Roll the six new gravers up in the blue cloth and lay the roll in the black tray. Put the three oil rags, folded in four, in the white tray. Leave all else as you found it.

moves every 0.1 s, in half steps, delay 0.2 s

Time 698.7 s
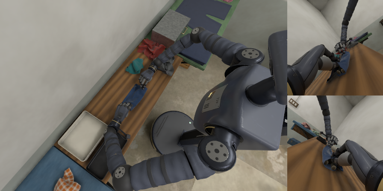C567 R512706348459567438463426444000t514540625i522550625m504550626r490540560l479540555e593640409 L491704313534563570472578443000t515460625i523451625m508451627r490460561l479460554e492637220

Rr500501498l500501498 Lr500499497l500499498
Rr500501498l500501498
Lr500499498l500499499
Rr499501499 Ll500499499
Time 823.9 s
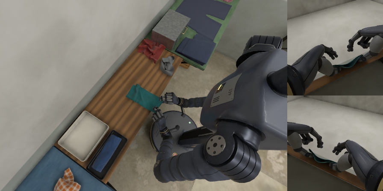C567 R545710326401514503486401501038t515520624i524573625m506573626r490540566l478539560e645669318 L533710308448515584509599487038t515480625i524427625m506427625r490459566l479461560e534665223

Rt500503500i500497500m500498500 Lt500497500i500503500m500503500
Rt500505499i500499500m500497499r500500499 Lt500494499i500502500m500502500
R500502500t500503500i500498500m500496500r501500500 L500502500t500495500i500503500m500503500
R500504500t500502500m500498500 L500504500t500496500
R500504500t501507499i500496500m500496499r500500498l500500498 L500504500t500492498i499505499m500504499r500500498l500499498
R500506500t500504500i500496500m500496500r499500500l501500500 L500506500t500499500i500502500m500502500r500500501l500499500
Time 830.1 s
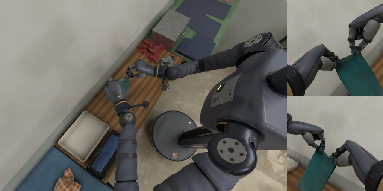C567 R486642333425566499437428530000t514537626i524547625m506550627r490543556l478541551e596664367 L468642322470569566528573437000t516458625i524447626m503451625r490457556l478458551e500610197

R475490482497510499500 L466492491498506501500
R490494491 L482496494
R499498498 L495498498
hold
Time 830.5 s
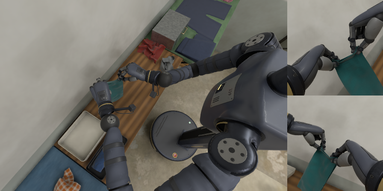C567 R479639328426567505439429537000t514537626i524548625m506550627r490543556l478541551e588663359 L459640319475570567525571434000t516458625i524447626m503452625r490457556l478458551e500610197

hold
L500500500500500500500
hold
hold
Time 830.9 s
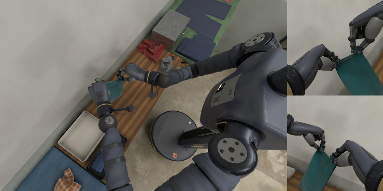C567 R479639328425566505440429537000t514537626i524548625m506550627r490543556l478541551e588663359 L459639319475570567525571434000t516458625i524447626m503452625r490457556l478458551e500610196

hold
hold
hold
hold
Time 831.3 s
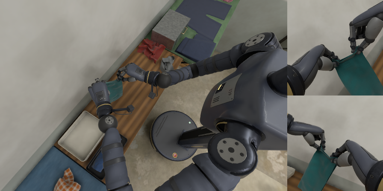C567 R479639328425566505440429537000t514537626i524548625m506550627r490543556l478541551e588663359 L459639319475570567525571434000t516458625i524447626m503452625r490457556l478458551e500610196

hold
hold
hold
hold
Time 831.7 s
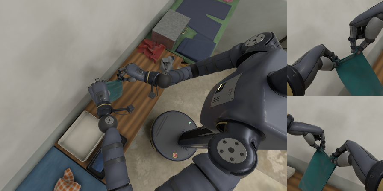C567 R479639328425566505440429537000t514537626i524548625m506550627r490543556l478541551e588663359 L459639319475570567525571434000t516458625i524447626m503452625r490457556l478458551e500610196

hold
hold
B500500501
B503500507
B508500519
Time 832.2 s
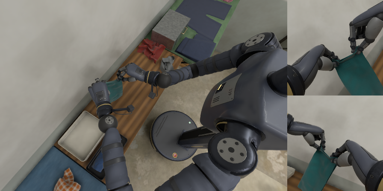C567 R478639328425566505440429537000t514537626i524548625m506550627r490543556l478541551e588663359 L459639319475570567525571434000t516458625i524447626m503452625r490457556l478458551e501610196

R497500499 B514500533
L495502498 B519501545
R497502497 B524501556
L497502497 B527502563
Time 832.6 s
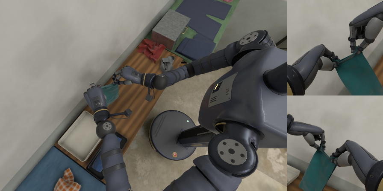C567 R468639316425566497436429530000t514537626i524548625m506550627r490543556l478541551e576663359 L449639305468570563532571438000t516458625i524447627m503452625r490457556l478458551e504610189

B529502569
L499500498 B530502572
B531502572
B531502571
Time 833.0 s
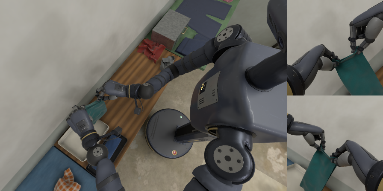C567 R454639294427566483431429517000t514537626i524548625m505550627r490543556l478541551e549663356 L438639279456570556543571445000t516458625i524447627m503452625r490457556l478458551e514610174

B529502567
B525502560
B521501550
B517501538
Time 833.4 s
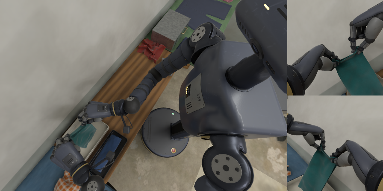C567 R443640266433567468429429502000t514537626i524548625m505550627r490543556l478541551e523663346 L430640248446570546554571455000t516458625i524447627m503452625r490457556l478458551e527610162

B512501526
R502498506 L500500504 B506500513
R502498506 L501500506
hold
